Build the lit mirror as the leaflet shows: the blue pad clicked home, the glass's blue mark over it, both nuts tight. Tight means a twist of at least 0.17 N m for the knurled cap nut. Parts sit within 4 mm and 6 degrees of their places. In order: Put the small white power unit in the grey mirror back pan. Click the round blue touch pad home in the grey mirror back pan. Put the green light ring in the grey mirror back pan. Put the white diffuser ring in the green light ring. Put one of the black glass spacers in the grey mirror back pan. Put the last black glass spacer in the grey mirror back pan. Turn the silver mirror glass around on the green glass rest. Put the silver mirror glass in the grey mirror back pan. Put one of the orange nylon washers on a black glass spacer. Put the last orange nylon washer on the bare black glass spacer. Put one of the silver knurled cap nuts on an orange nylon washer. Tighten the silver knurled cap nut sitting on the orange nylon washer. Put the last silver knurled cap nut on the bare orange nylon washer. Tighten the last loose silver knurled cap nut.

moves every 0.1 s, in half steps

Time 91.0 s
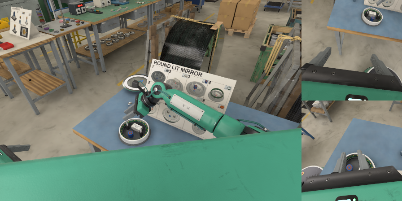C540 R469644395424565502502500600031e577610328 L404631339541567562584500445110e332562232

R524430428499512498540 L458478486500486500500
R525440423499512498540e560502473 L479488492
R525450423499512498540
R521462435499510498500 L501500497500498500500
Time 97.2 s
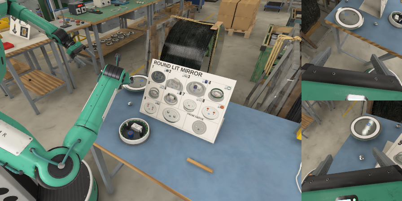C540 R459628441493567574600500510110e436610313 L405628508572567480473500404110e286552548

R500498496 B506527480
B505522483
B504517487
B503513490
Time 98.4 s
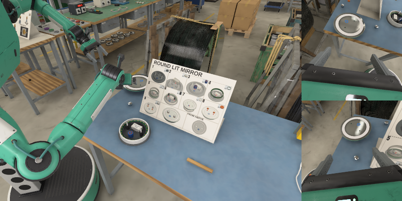C540 R466628440506567574600500492110e420610319 L424628516567567468457500410110e314552576

B516550431
B518553425
B520556421
B521558419
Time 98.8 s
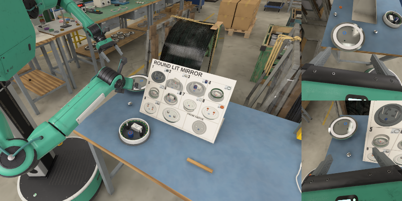C540 R472628432521567571596500471110e403610323 L448628515559567454439500421110e353552596

B520559419
B520557420
B519554423
B517550429
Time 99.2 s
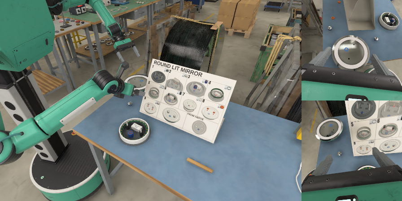C540 R478628422537567564587500450110e385610331 L473628508547567442422500437110e399552609

B515546437
B513539446
B510532457
B507523468
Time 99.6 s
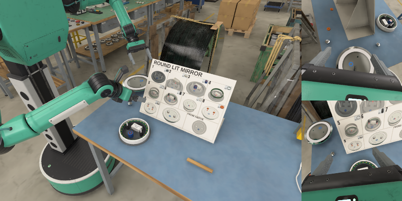C540 R481628414547567558578500437110e374610339 L490628499537567435413499450110e432552611

B504515480
hold
hold
hold
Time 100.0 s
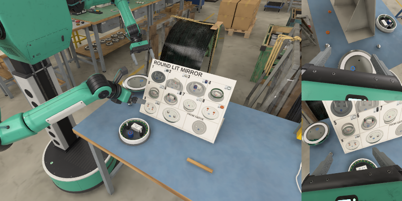C540 R481628412549567556575500434110e371610341 L493628497534567434411500454110e440552611

hold
hold
R498500501 L498500501
R497510499e500512500 L496510500e500516500
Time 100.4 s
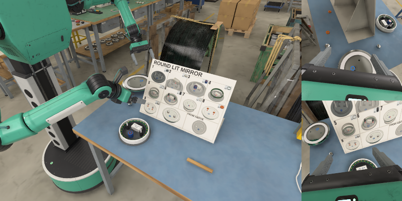C540 R481628412549567556575500434110e372610342 L493628497534567434411500453110e440552611

R497526497e500528500 L495526498e500534500
R497542497e501542502 L497540497e500548500
R497546499e501544502 L497544499e500552500
R498542501e503542501 L498540501e500548500
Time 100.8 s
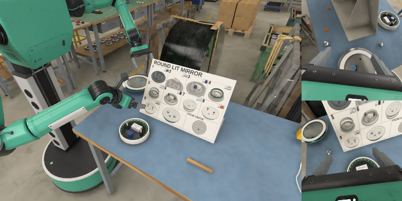C540 R481635412549567556575500434110e371617342 L492635497534567434411500453110e440560611

R498528501e504534500 L496528500e500536500
Re504518500
hold
hold
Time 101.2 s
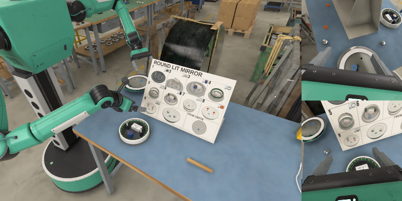C540 R481640412549567556575500434110e372621342 L492640497534567434411500453110e440564611

hold
hold
L493502499505506502500
L487502499513512505500
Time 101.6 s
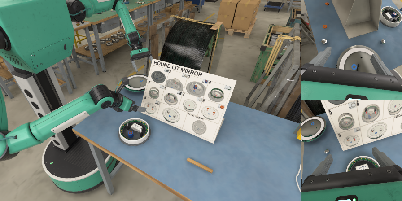C540 R481640412549567556575500434110e372621342 L492640497532569435410500456110e440564611

L483502497519518507500
L480504496521522508500
L479506496524524509500
R497498499 L477504497524524509500
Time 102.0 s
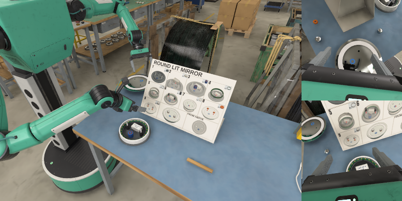C540 R481640412549567556575500434110e372621342 L488641496518580443404500471110e441570610

L477504497526524508500
L479506496527526506500
L479506498527526506500
L479506498526524504500
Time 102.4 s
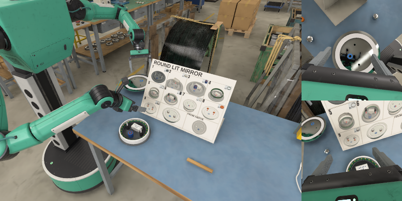C540 R481640412549567556575500434110e372621342 L484643496505590456401500489110e444581606

L480508500528524503500
L480510500529526500500
L482510499529526500500
L482512499528524498500
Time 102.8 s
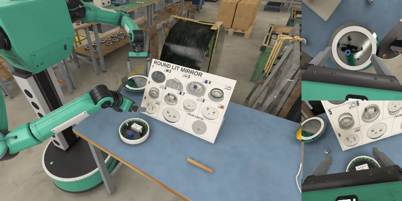C540 R481640412549567556575500434110e372621342 L481645496498597475400500507110e449591599

L482514499527524497500
L482516499527526497500
L484522498526524495500
L487530499524522496500
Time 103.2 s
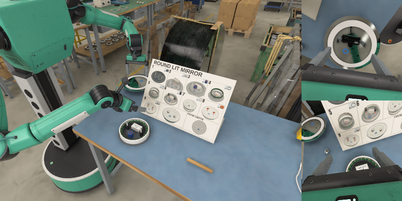C540 R481640412549567556575500434110e372621342 L478649496498600491403500523110e454599591

L489540500516516497500
L492542501510510498500
L495528502
hold
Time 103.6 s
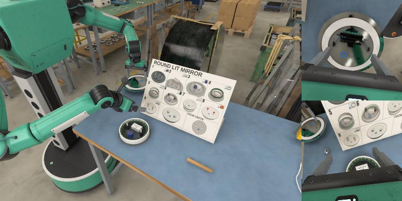C540 R481640412549567556575500434110e372621342 L477657496500600500405500531110e455603587

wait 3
L499498498
hold
R497498499 L499498498
hold
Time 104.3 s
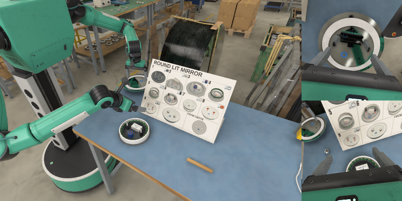C540 R481640412549567556575500434110e372621342 L477657496500600500405500531110e455603587

hold
hold
L500506500
L500522500
L500528500
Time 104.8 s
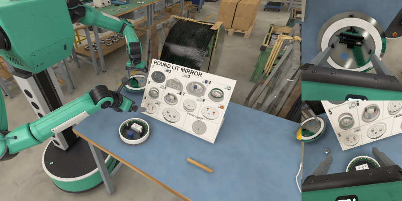C540 R481640412549567556575500434110e372621342 L477660496500600500405500531110e455604587

L498520501
L498508501
L497504499
L497504499
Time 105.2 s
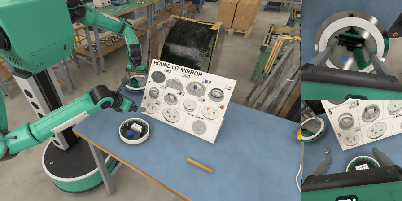C540 R481640412549567556575500434110e372621342 L478662496500600500405500531110e454605587

L497506499
L498506501500490500500
L498506501500474500500
L498506501500452500500
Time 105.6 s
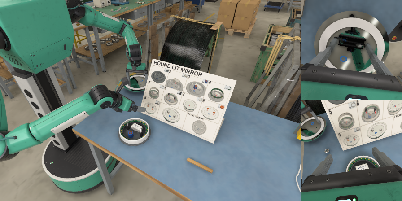C540 R481640412549567556575500434110e372621342 L478663496500600500403500523110e454605587

L497504499500430500500
L498504501502416499500
L498504501502410499500
L496504502502410499500
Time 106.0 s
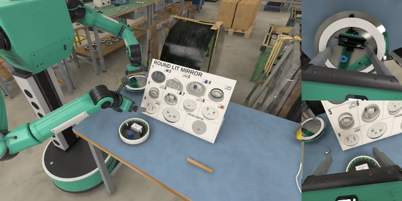C540 R481640412549567556575500434110e372621342 L478663496500600499408500460110e452609586

L498504501501412497500
L498504501501412497500
L499504503501412497500
L499504503504412498500
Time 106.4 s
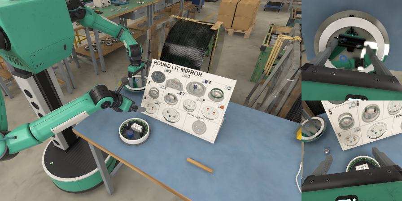C540 R481640412549567556575500434110e372621342 L478663496500600499449499414110e448614585

L496504502504412498500
L498504501504412498500
L499504503504410498500
L499504503504410498500
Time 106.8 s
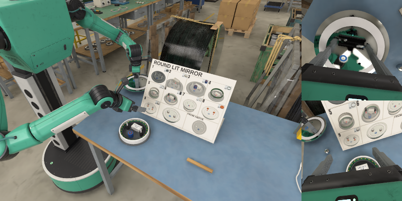C540 R481640412549567556575500434110e372621342 L478663496500600499510499401110e444619583

L496504502504412498500
L496504502504412498500
L499504503503412501500
L499504503503420501500
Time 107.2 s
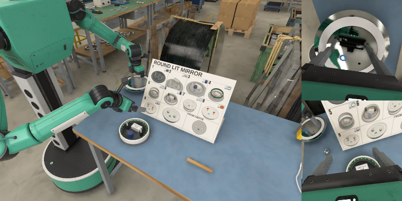C540 R481640412549567556575500434110e372621342 L478663496500600499561499420110e439626580

L498504501504438500500
L496504502504460500500
L496504502503482501500
hold
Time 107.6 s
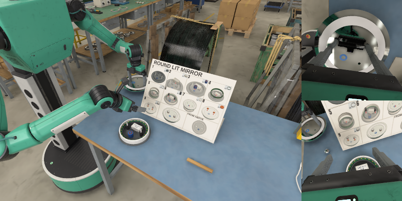C540 R481640412549567556575500434110e372621342 L477663496501600499582499443110e436630577

hold
L499478503e526480504
L500452504503502503500e549454515
L502436510503514501500e559436524
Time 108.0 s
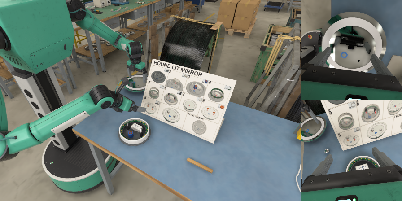C540 R481640412549567556575500434110e372621342 L478657496500600501581501442110e441626579

L500440515502528499500e552428527
L501454517504538498500e545426532
L502470519504540498500e536424532
L505480520502540499500e521442528
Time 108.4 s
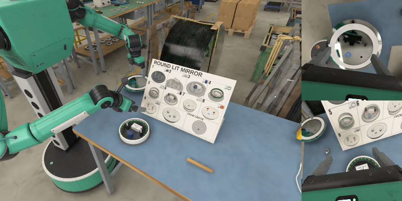C540 R481640412549567556575500434110e372621342 L478649500502600503563501422110e450611586

R495500502 L505484520501540497500e508460523
R477502517495496504500 L502488519501540497500
R458504534490490507500 L504488518501540497500
R438506557485482511500 L504490518501540497500
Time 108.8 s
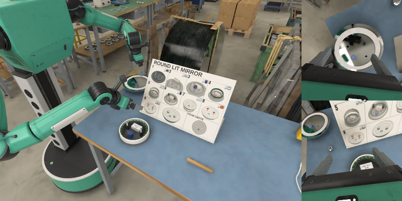C540 R475641416544571555578500438110e372621341 L480646504505600503538501408110e451603591

R425510571481478515500 L504492518501540497500
R425510582476476515500 L502494519503538497500
R433512585476476515500 L504494518500538496500
R451512590476474515500 L503496516500540496500
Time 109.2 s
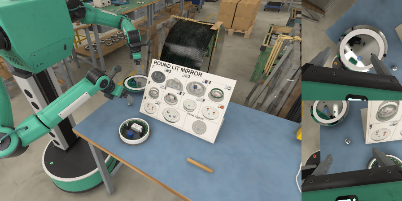C540 R461644433527583548588500452110e379620344 L481646508508600502511501401110e450597595

R469510591473474514500 L504496518500540496500
R498510593473476512500 L503496516501540497500
R522512593474476512500 L503496516499540498500
R538518593477478508500 L503496516498540496500e486474522
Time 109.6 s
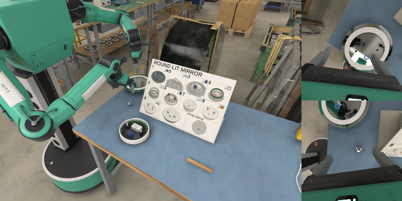C540 R462646453511593535595500469110e399617358 L482645511511599499481501402110e448590600

R541526591481482506500 L503496516498540496500
R536542585485486505500 L500496515498540496500
R529552575488490503500 L503496516498538496500
R518554555494494501500 L501498517498538496500
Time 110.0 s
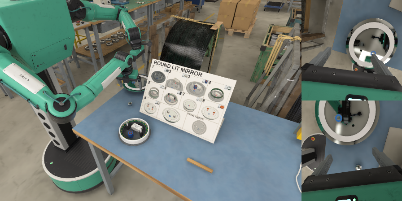C540 R470656470505597525598501478110e413614378 L483645515513599494454501411110e445583605

R508544536e505518544 L500498515498540496500
R502526514 L499498513497540497500
L502500514497540497500
L503500516497540499500
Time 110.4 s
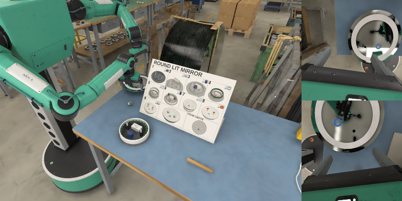C540 R471660473505597525598500478110e414616384 L484645518513599489431501428110e442573608

L502500514497540499500
L499500513497540497500
L499502513497540497500
L499502513497540499500
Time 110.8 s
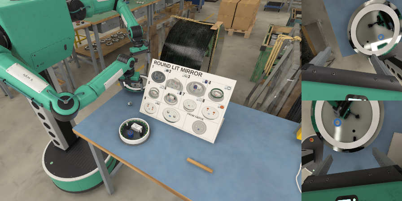C540 R471660473506597525598500478110e414616383 L484646521510598483413501451110e441565610

L499502513497538499500
L499502513496538500500
L499504513496540500500
L499506512496540500500
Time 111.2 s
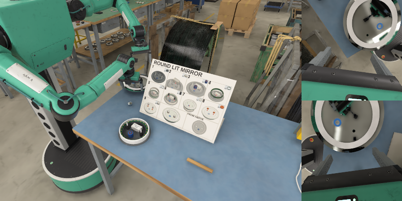C540 R471660473506597525598500478110e414616383 L485647524505597478403500478110e439559611

L498508510497540499500
L497510508497540499500
L496514506496540500500
L494522501496540500500
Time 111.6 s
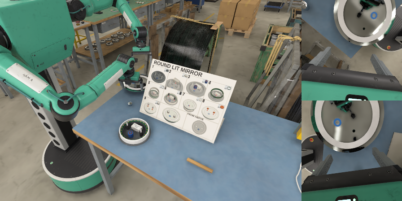C540 R471660473506597525598500478110e414616383 L485650526499597475400501506110e439559611

L493530494496536500500
L493538484498524501500
L492540477500512500500
L492526482500504500500
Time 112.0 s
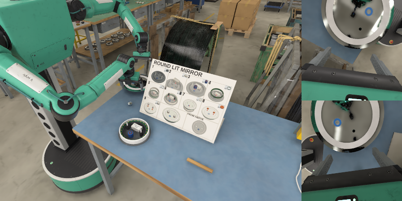C540 R471660473506597525598500478110e414616383 L484658522495596474402501522110e441568610

L494510492
hold
hold
R498516501 L498508496
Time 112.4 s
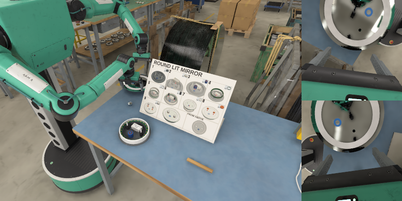C540 R471660473506597525598500478110e414616383 L483659522495596474402501522110e441570610

R498534501 L499520492
R499544503 L497528488
R500538504 L496530491
R499520503 L495528494
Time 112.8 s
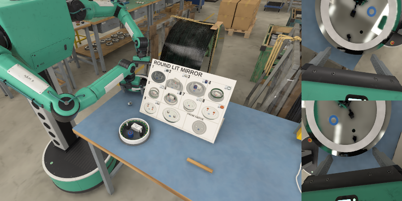C540 R471669474505597525598500478110e412619385 L483665520495596474402500521110e441576608

R498506501 L496524495
L496514495
hold
hold
hold
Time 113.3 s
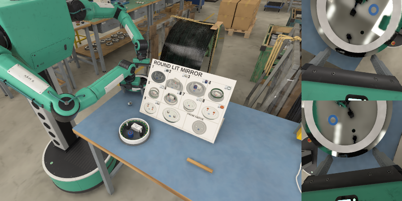C540 R471669474506597525598500478110e412619385 L483668519495596474402501521110e441579608

R498498505 L497496493
R500498511 L496496486
R503498516 L496496482
R503498516 L496496482
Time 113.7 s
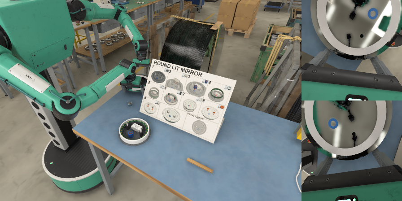C540 R472669476506597525597500478110e413619387 L483668517495597475402500521110e442581607

R500498515 L497494484
R499494518 L494492481
R497480519 L493478479
R497460519 L493462479
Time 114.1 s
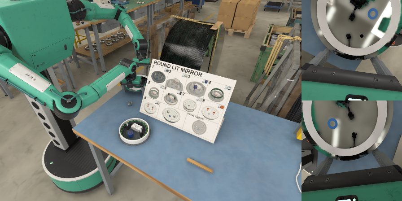C540 R472669475505597523597500477110e414618388 L483666517495597476402500522110e442581607

R498444521 L494448481
R496442520 L491446480
R493444514 L487448475494498501500
R490450507505494498500e505490498 L481454467494496501500
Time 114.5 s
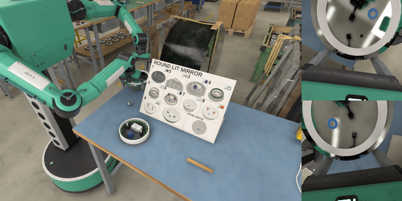C540 R472658475505597523597500478110e416614386 L482656517495597476402501521110e442575608

R482462490505490498500e495498485 L470466452496492500500
R474476477506488499500 L457480438496488500500
R466484463506484499500 L444490424494484501500
R462490454506480499500 L435494415494482501500
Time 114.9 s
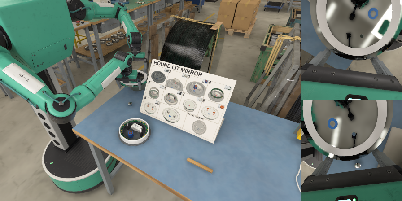C540 R468655466504597523599500484110e413613378 L476652509497597477401501515110e443579607

R457494449506480499500 L431496410494480501500
R457494449506480499500 L432496408494480501500
R457494449506480499500 L434496407493480499500
R457496449506480499500 L434496407493480499500
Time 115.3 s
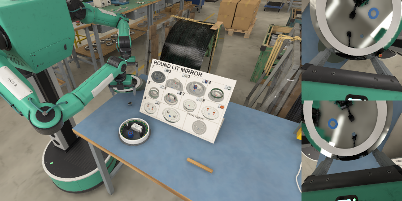C540 R460654449501597524600500499110e406612363 L461653493501597477400501500110e446596599

R455498450504480500500 L436496406493480499500
R459496448504478500500 L437496404493480499500
R467496447507476501500e462498456 L444496400493476499500
R475498445507474501500 L451496397493474499500
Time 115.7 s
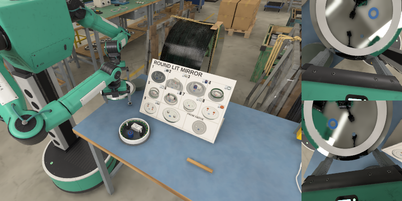C540 R454654434497597523599500514110e398610351 L448653477504597477401501485110e447617583

R488500444505472502500 L464496391493472499500
R502498442505470502500 L477496390492470497500e510576372
R517500444505468502500 L491498388492468497500e532544376
R529500447505466502500 L505498390494466496500e554512381
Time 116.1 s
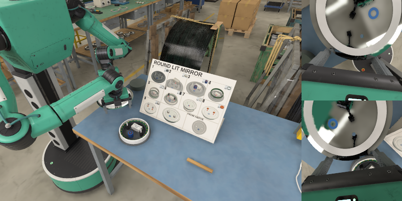C540 R458655417492597522594500534110e393606343 L443653458508597478406500465110e450632560

R540500453505466502500 L519498392494466496500e561492387
R547502459506466504500 L530496396494466496500e556482396
R547502468504468505500 L534496406494468496500e553474408
R539502476503472503500 L535494416493472494500e550466421
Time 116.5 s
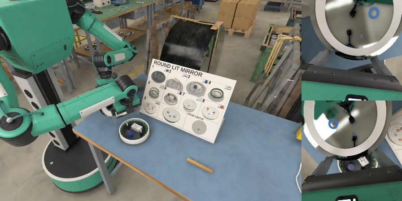C540 R469655406488597521586500552110e397600344 L446654443512597481415500448110e461629539

R527502488503478503500 L533494432493478494500e545464438
R514502498504484505500 L529492447495482494500e536466453
R500500511504490505500 L522494466e523478472
hold
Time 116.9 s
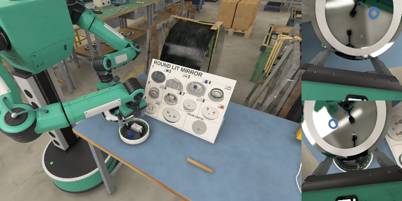C540 R476655400486597520579499561110e401598345 L449654434514597482421500439110e468623531

hold
L516492486
hold
R489504514 L521494478
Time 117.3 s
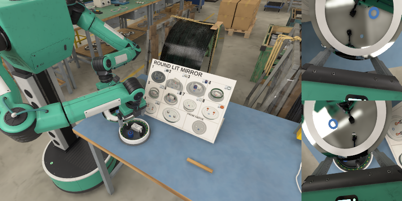C540 R476655400486597519579499561110e401598345 L449654434514597482421500439110e468623530

R500504500504496505500 L531494462
R512504483 L545492444
R524504470 L555494431
R528506461 L559494423495496494500
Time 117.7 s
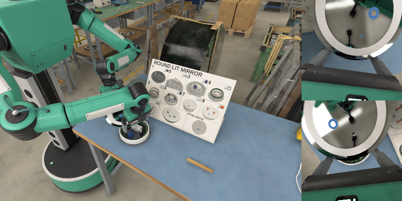C540 R482655391486597520579499561110e402596346 L455654425514597482421500439110e469622524

R530506460 L561494422
R525510467 L557498428
R516518477502496504500 L550504440
R507526492 L539514456
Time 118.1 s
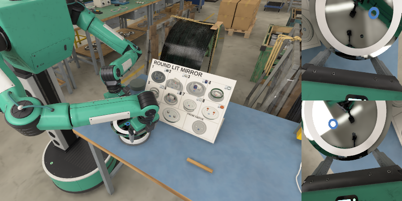C540 R490658380486597519579499561110e406594349 L463656414514597482421500439110e470620515

R495532509 L529522472
R489530518 L520520482
R485518524
hold
